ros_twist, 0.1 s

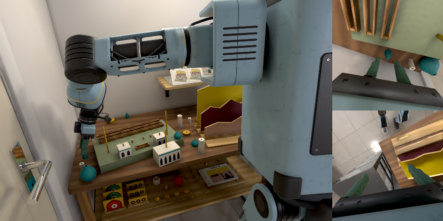R 340 -132 279, 0 0 -100, 0 100 0, 110. L 219 741 47, -14 31 -94, -92 -40 1, 40. Base. Camera -487 414 513, 91 -3 -41, -6 -100 -5

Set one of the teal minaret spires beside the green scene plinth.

right_twist: {linear: {x: 0.000, y: 0.000, z: 0.000}, angular: {x: 0.00, y: 0.00, z: 0.00}}
right_gripper: {position: 0.110}
left_twist: {linear: {x: -0.001, y: 0.003, z: -0.082}, angular: {x: 0.00, y: 0.00, z: 0.00}}
left_gripper: {position: 0.040}
cmd_vel: {linear: {x: 0.000, y: 0.000}, angular: {z: 0.00}}
